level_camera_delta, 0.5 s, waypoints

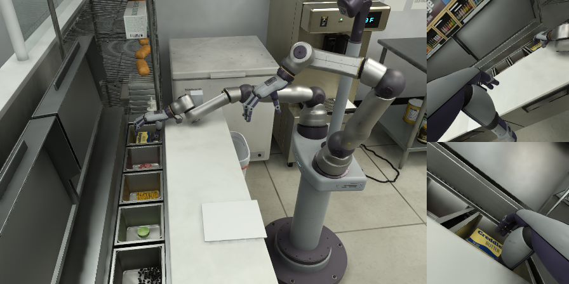R -323 930 1416, -43 90 -11, -89 -44 -15, 66, tips 17 14 137, 27 96 138, 5 96 138, -16 97 134. L 182 638 1124, 0 100 0, 97 0 24, 106, tips 17 12 136, 28 -115 137, 5 -116 138, -18 -116 134. Camera 1008, 0 56 83, 100 0 0

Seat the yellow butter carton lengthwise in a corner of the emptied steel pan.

R502479500501501501521t500478497i500500500m500500500r500500500 L500500500
